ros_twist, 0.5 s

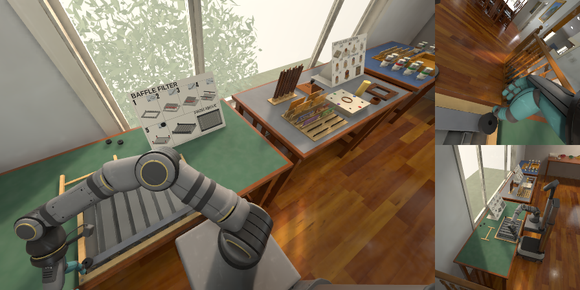R 212 459 54, 0 0 -100, -89 45 0, 30, tips 20 21 104, 20 63 106, 6 64 106. Base. Camera 5 120 650, 56 -33 -76, -51 -86 0

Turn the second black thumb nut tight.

twist: {linear: {x: 0.043, y: -0.042, z: -0.001}, angular: {x: 0.00, y: -0.01, z: 0.34}}
gripper: {position: 0.022}
thumb: {thumb_x: -0.003, thumb_y: 0.010, thumb_z: 0.002}
index: {index_x: 0.000, index_y: -0.012, index_z: 0.000}
middle: {middle_x: 0.000, middle_y: -0.011, middle_z: 0.000}
cmd_vel: {linear: {x: 0.000, y: 0.000}, angular: {z: 0.000}}
